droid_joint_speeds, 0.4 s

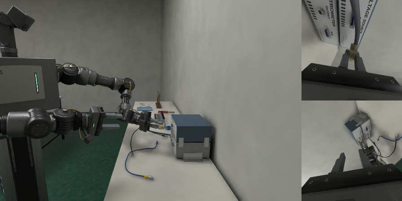R joints 74 2 -92 83 -4 -8 5, 551 259 257, 24 96 -17, -38 -8 -92, 42. L joints 44 74 -99 110 65 -40 -30, 546 544 164, 95 29 -11, 10 4 99, 17. Torso joints 752. Camera 1137 -153 493, -68 71 -20, 72 69 1

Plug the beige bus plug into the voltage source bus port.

[0.00, 0.00, 0.00, 0.00, 0.00, 0.00, 0.00, 0.62, -0.30, -0.03, 0.11, -0.21, 0.40, 0.14, -0.04, 1.00, 0.001]
